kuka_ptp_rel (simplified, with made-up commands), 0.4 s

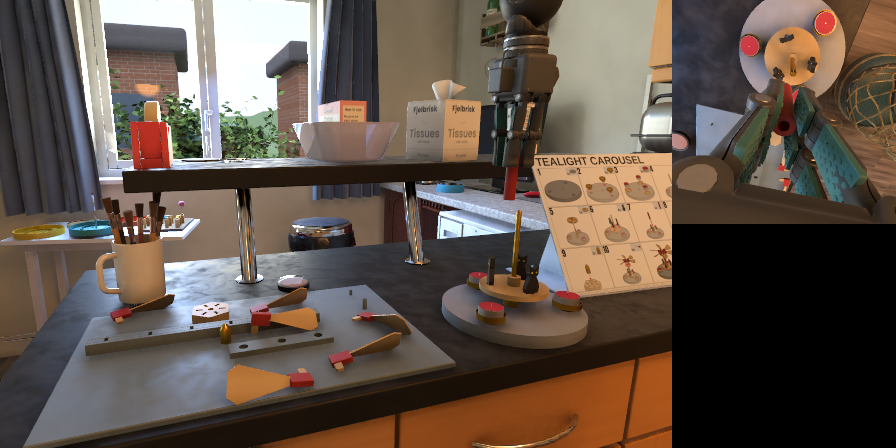R joints 169 27 -13 116 149 48 119, 589 -473 277, 3 0 -100, -89 46 -3, 13. Torso joints 713. Base. Camera 293 205 311, 70 -68 -21, -69 -72 0

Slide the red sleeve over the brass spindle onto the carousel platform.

PTP_REL {A1 -0.09, A2 0.95, A3 -1.41, A4 0.56, A5 -0.68, A6 -0.05, A7 -0.76}
GRIP(0.0)
